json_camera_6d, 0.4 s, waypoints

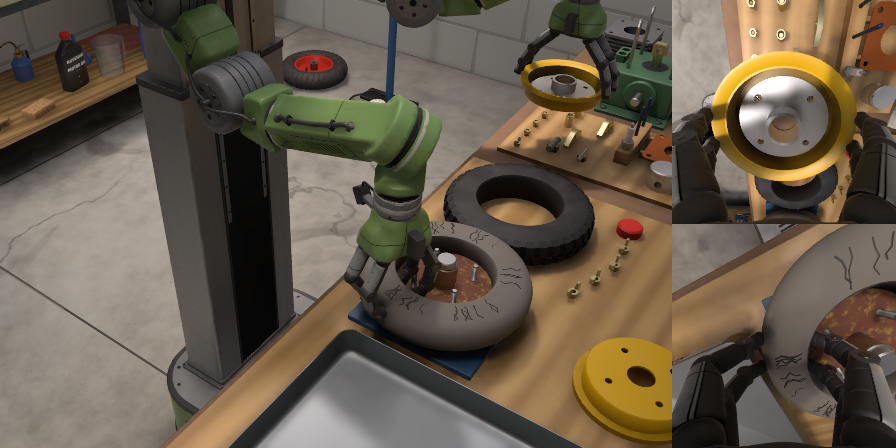R 74 97 982, -1 79 62, 84 -33 42, 44, tips 19 -27 145, 18 33 146, -18 33 146, -18 -27 146. L 422 -268 1319, -1 79 62, 81 36 -46, 126, tips 18 82 141, 18 -83 141, -18 -83 141, -18 82 141. Base. Camera 1566, 0 -79 -61
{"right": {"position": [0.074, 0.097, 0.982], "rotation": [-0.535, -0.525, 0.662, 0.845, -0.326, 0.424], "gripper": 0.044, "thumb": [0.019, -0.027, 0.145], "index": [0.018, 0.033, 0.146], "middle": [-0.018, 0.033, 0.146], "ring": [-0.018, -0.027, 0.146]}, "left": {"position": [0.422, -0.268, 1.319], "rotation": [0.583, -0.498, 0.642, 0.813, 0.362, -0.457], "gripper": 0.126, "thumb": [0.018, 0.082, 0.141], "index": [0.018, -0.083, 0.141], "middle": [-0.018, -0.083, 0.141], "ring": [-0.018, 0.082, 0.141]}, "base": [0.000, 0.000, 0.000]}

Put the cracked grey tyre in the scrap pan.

{"right": {"position": [0.077, 0.043, 0.932], "rotation": [-0.538, -0.519, 0.665, 0.843, -0.328, 0.426], "gripper": 0.030, "thumb": [0.019, 0.016, 0.122], "index": [0.018, -0.026, 0.109], "middle": [-0.018, -0.026, 0.108], "ring": [-0.018, 0.028, 0.108]}, "left": {"position": [0.421, -0.270, 1.319], "rotation": [0.583, -0.499, 0.642, 0.813, 0.361, -0.457], "gripper": 0.126, "thumb": [0.015, 0.051, 0.149], "index": [0.020, -0.042, 0.150], "middle": [-0.016, -0.033, 0.150], "ring": [-0.016, 0.034, 0.150]}, "base": [0.000, 0.000, 0.000]}
